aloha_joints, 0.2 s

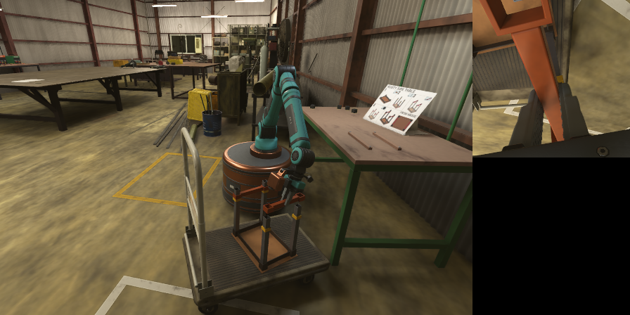R joints 86 37 91 -25 46 80, 59 -895 567, -29 -17 -94, 51 -86 -1, 18. Base. Camera -163 -1858 1214, -1 91 -40, 100 1 1
[1.496, 0.651, 1.583, -0.441, 0.799, 1.403, 0.16, 0.000, 0.000, 0.000]

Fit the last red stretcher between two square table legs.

[1.497, 0.670, 1.588, -0.454, 0.774, 1.420, 0.00, 0.000, 0.000, 0.000]
